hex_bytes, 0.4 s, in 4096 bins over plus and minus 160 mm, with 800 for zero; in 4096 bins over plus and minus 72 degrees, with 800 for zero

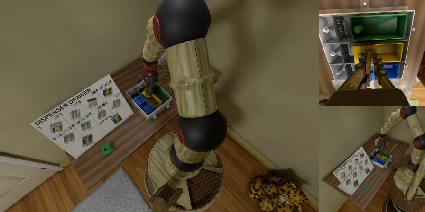R -60 760 522, -6 100 -7, 67 -1 -74, 5. Base. Camera 860, 0 87 49, 100 0 0

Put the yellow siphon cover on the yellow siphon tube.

82080983280080A800FFF800800800
